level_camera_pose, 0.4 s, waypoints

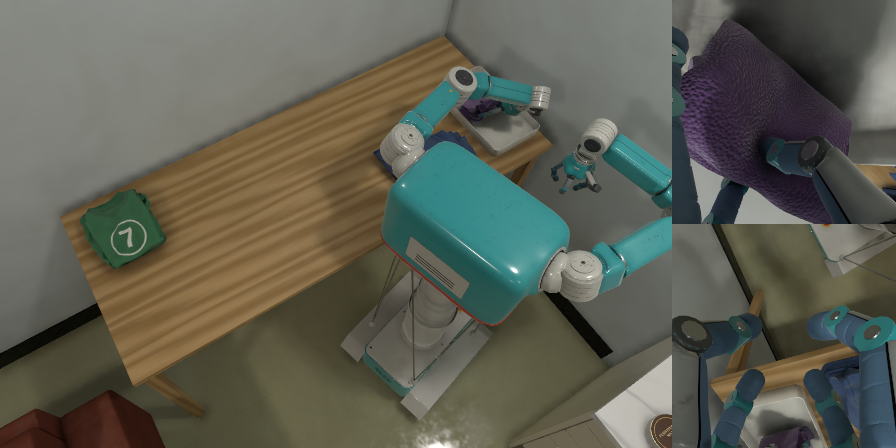R 655 1297 826, 0 100 0, -84 0 54, 42, tips 0 -28 124, 28 0 123, 0 28 123, -28 0 123. L 572 1487 1264, -31 80 52, 41 61 -68, 4, tips 0 -12 115, 75 0 122, 0 -30 122, -76 0 122. Base. Camera 2351, 0 88 47, 100 0 0
R664824457500600500416500554042t500500500i500500500m500500500r500500500 L643872566469580552541561432004t500500500i500500500m500500500r500500500 B500500500

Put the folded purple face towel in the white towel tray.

Rm500499500 L647878559469580552541561432000t500482480m500542472
